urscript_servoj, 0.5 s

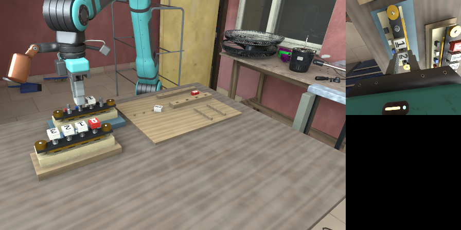R joints 61 13 90 0 77 44, 411 -637 101, 0 0 -100, 97 -26 0, 25. Camera 1017 -971 402, -55 69 -47, 77 64 5
servoj([1.0685, 0.2296, 1.5707, 0.0011, 1.3397, 0.7620])
rq_move(197)

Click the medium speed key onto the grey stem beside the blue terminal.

servoj([1.0684, 0.2366, 1.5951, 0.0015, 1.3090, 0.7620])
rq_move(255)
